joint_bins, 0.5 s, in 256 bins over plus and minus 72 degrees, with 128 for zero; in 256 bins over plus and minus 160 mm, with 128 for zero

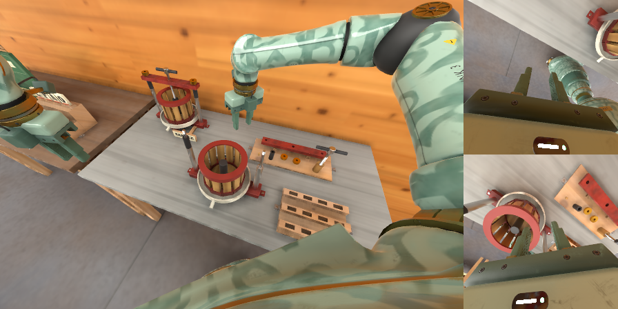R joints 113 35 -114 91 131 -90 66, 518 -195 1042, 0 1 -100, 21 -98 0, 42. L joints 112 51 -101 101 135 -109 59, 479 270 1094, 0 0 -100, -41 -91 0, 36. Torso joints 365. Base. Camera 129 -24 1395, 59 -20 -78, -32 -95 0

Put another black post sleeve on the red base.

124 153 123 132 118 132 107 98 129 128 128 128 129 127 128 84 125 128 128 128
